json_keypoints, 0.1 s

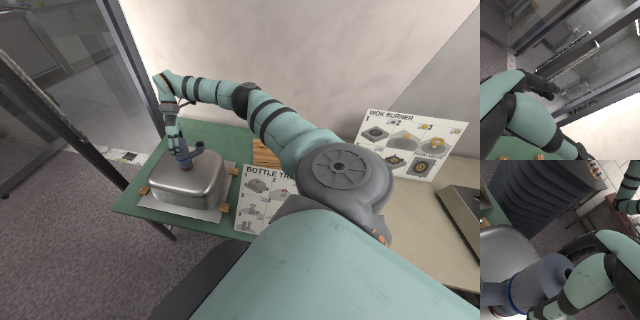R 516 -211 273, 1 1 -100, -73 68 0, 69, tips 13 -2 105, 18 80 105, 3 80 105. L 481 149 432, 43 -90 10, -88 -39 27, 81, tips 13 10 103, 18 -89 104, 3 -89 105. Base. Head -46 49. Camera 74 -56 708, 42 -47 -78, -72 -70 4
{"right": {"points": [515.4, -212.4, 393.1, 548.9, -241.3, 272.9, 483.3, -180.8, 273.2], "thumb": [13.1, -1.7, 104.7], "index": [17.8, 80.3, 105.4], "middle": [3.2, 80.0, 105.2]}, "left": {"points": [429.0, 256.9, 420.5, 436.3, 129.5, 445.7, 524.8, 168.8, 418.5], "thumb": [12.7, 10.3, 103.3], "index": [17.8, -89.0, 104.3], "middle": [3.4, -89.5, 105.3]}, "base": [0.0, 0.0, 0.000], "head": [-0.802, 0.853]}

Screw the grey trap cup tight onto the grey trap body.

{"right": {"points": [517.2, -211.8, 395.5, 560.3, -223.1, 275.5, 474.4, -200.5, 275.4], "thumb": [13.2, -1.5, 104.8], "index": [17.8, 79.7, 105.4], "middle": [3.3, 79.5, 105.1]}, "left": {"points": [429.1, 257.5, 420.4, 436.1, 130.0, 445.6, 524.7, 169.3, 418.5]}, "base": [0.0, -0.1, 0.000], "head": [-0.801, 0.852]}
